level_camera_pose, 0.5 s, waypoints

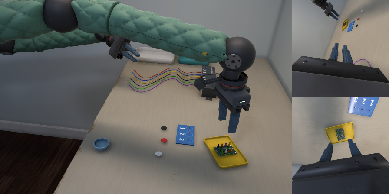R 237 450 604, 7 100 2, -21 0 98, 49. L -39 408 976, 66 26 -70, -43 90 -8, 14. Camera 569, 1 52 85, 100 -1 0
R559613401507600502479500598049 L490602494566526430457590492014

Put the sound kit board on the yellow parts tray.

done
